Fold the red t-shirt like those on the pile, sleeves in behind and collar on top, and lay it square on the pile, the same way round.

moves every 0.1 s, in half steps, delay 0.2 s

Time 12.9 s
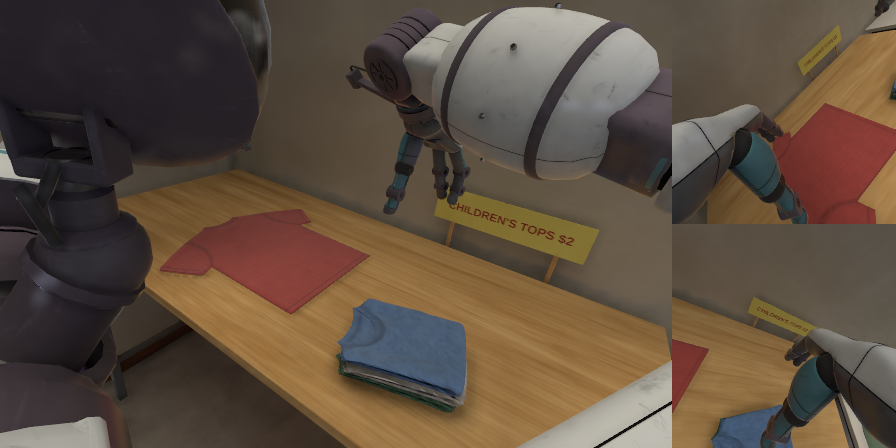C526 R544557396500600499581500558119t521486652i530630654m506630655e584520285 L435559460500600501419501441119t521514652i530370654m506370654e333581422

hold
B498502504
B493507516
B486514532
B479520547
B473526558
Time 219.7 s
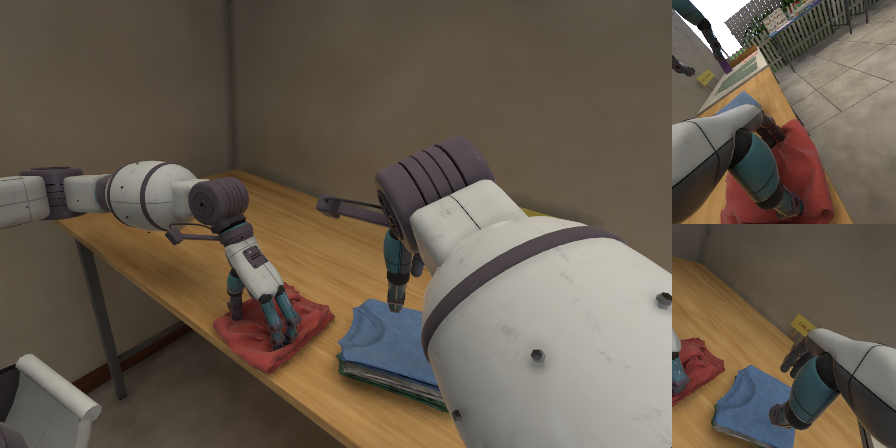C526 R533578362506598516534483592060t521518653i530598654m506598654e551559222 L474624384502600499418502557099t520502653i530382654m505382654e349590440

L489504487498498500500t501482501i499512501m500507500
L489504487498498500500m500506500
L491502489500498500500t501492500i500506500m500505500
L493504489500498500500t502498500m500504500
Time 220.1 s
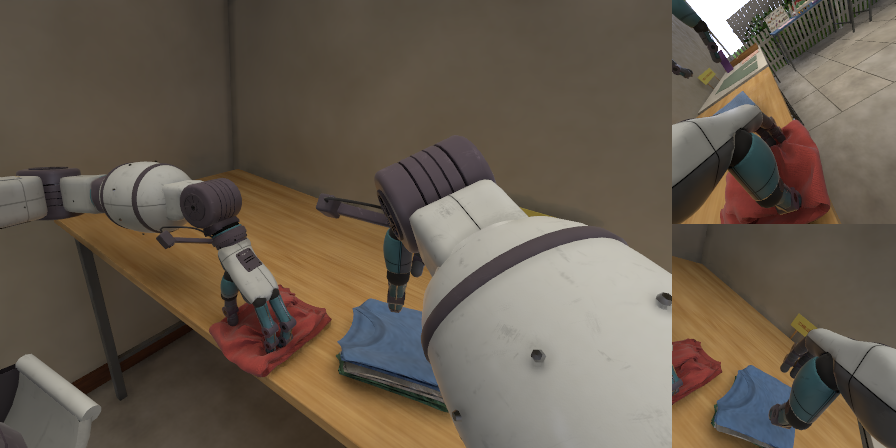C526 R533578362506598516534483592060t521518653i530598654m506598654e551559222 L472624382502600499416502555084t520492653i530389655m506385654e347590440

L493504489m500504500
L493502489498498500500t501500500i500502500m500504500
L493502491t501500500
L493504493500498500500
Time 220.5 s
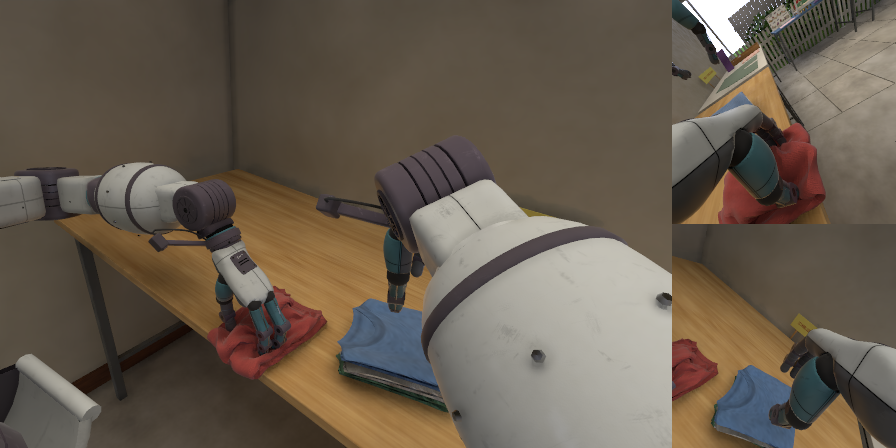C526 R533578362506598516534483592060t521518653i530598654m506598654e551559222 L470624379502600499416502554072t520486653i530395655m506391654e347590440

L495502494
L496502496t501501500
hold
hold
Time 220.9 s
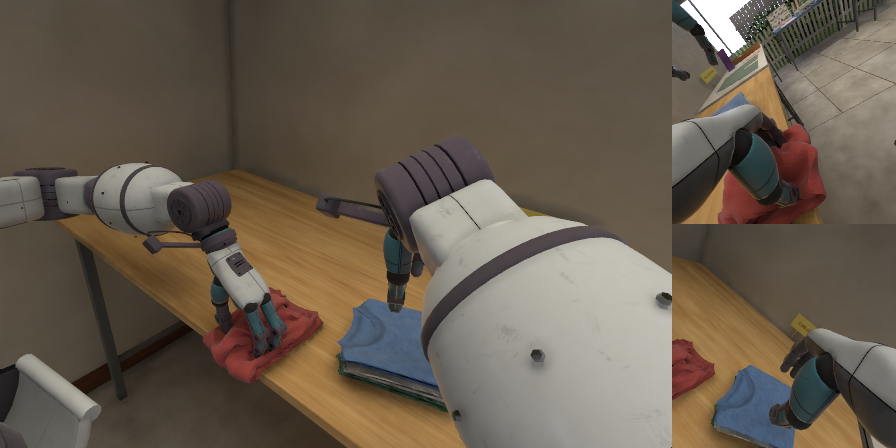C526 R533578362506598516534483592060t521518653i530598654m506598654e551559222 L469624378502600499415502553070t520486653i530396655m505393654e346590440

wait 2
Rt500499500i500501500m500501500 L500496502t501499500i500501500m500502500
R498502500502500500500t500497500i500503500m500503500 L500490502500498500500t501492500i500505500m500504500
R496502502 L500486500t502484499i500511499m500507500
R496504502504500500500 L500482500500498500500t502480497i500514498m500508499
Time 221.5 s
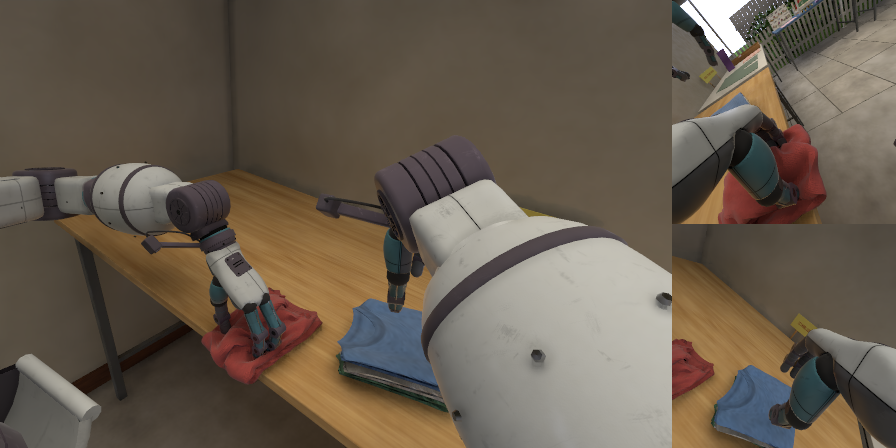C526 R533578362506598516534483592061t521518653i530598654m506598654e551559222 L468623377502600499415502553071t521486653i530396655m505394654e346590440

R496504504 L500478502498496500500t501487498i500510499m500508499
R494506505504500500500 L500474502498494500500t500495500m500507500
R490506505504498498500 L500472502500492500500t499501501
R488506505504498498500 L500472500500490498500t499503501m500503501
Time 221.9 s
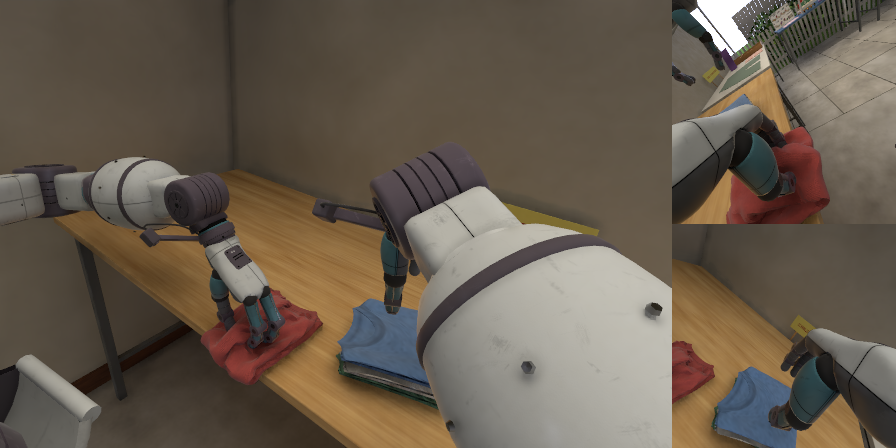C526 R533578362507598518534481592066t521515653i530601654m506601654e551560221 L469619378502600499414502551041t523467651i530410653m506402653e346588441

R487508507506498499500 L500472500500490498500m500503500
R483508510506498499500 L498474504500488498500t499508501i500496501m500501500
R483510512506500497500 L499474506498484498500t500511501i500493501m500497500
R485508512506500497500 L499478506498486498500t500513501i500490501m500492501e490482503
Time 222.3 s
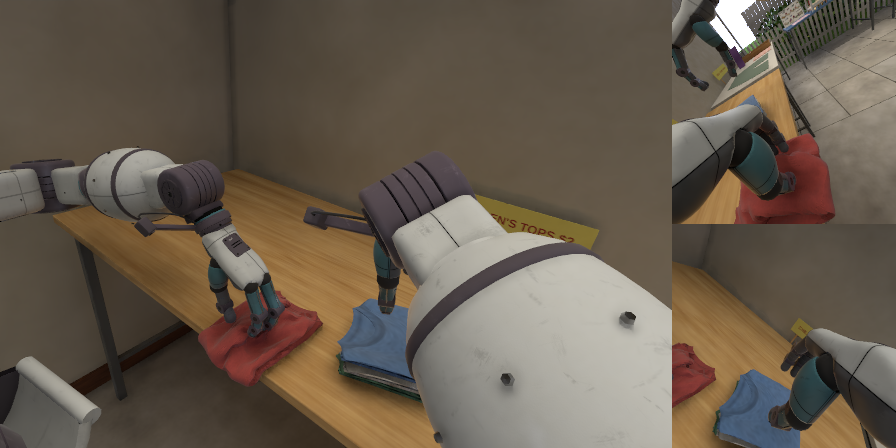C526 R530580364507597522533477592066t521515653i530601654m506601654e551560221 L469613378503600498411503545039t522469652i530411654m506408654e346586441

Lt500510500i500491500m500491500
Lm500494500
Lt500503500
R500500500
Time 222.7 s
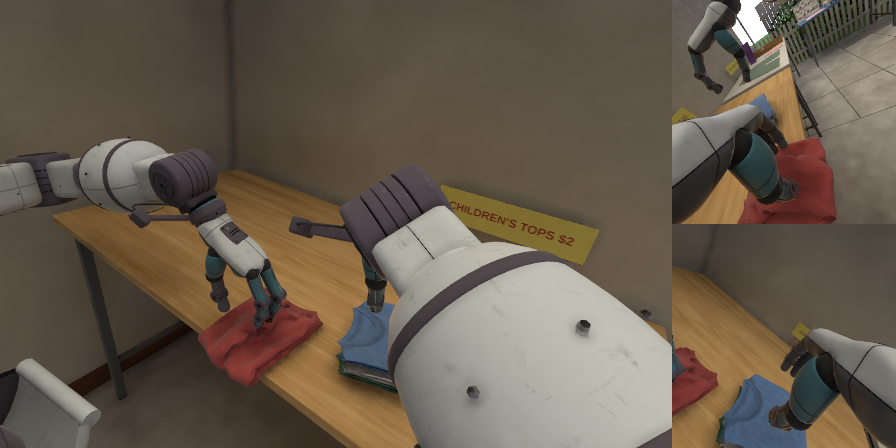C526 R527581366509596525532473591066t521515653i530601654m506601654e551560222 L468609379504600498407505537060t521482653i530401655m506401655e344582442

B497500499
B487499496
B474497491
B461495486
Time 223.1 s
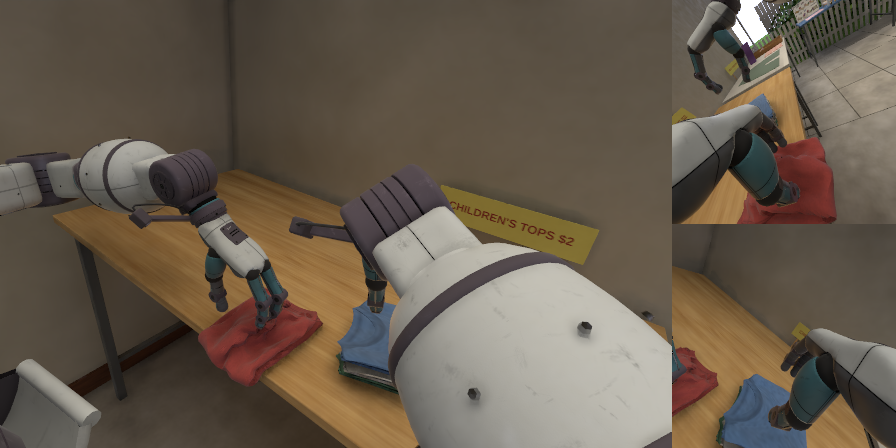C526 R528581366509596525532474591066t521515653i530601654m506601654e551560221 L468609379504600498407505537066t521485653i530399655m506399654e344583441

B450495482
B442494480
B438494479
B438494478
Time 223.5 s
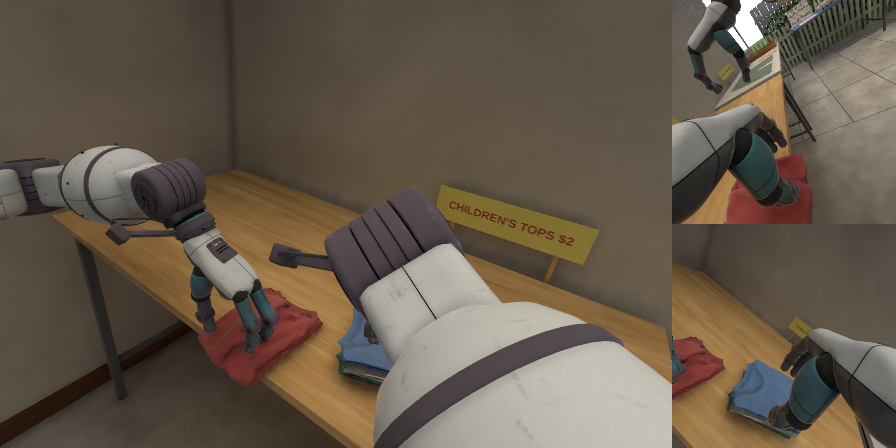C526 R525581346510597524536474590066t521515653i530601654m506601654e543560201 L467609361504600497409505541066t521485653i530399655m506399654e345583429

B442494479
B449495482
B458496485
B469497489
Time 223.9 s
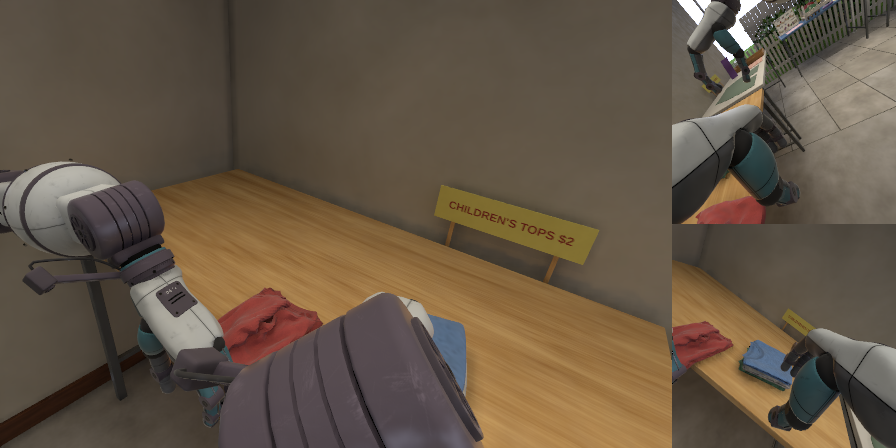C526 R519581312511596524541473587066t521515653i530601654m506601654e527560166 L461609331504600498412505546066t521485653i530399655m506399654e344583407

B483498494
hold
hold
hold
